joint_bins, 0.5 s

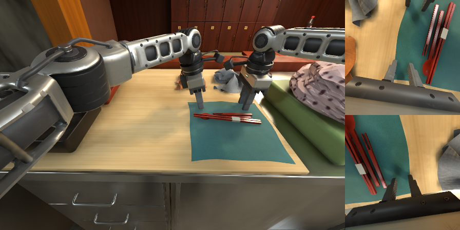R joints 106 37 -111 71 106 -84 -58, 549 -255 13, 0 0 -100, 100 -3 0, 30. L joints 96 -10 -97 35 112 -79 -48, 554 -100 15, -1 -29 -96, -100 3 0, 30. Torso joints 374. Base. Head 0 40. Camera 124 0 315, 77 0 -64, 0 -100 0

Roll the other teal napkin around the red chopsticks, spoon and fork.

128 128 128 129 128 128 128 58 128 130 128 133 127 130 130 57 128 128 128 128 128 128
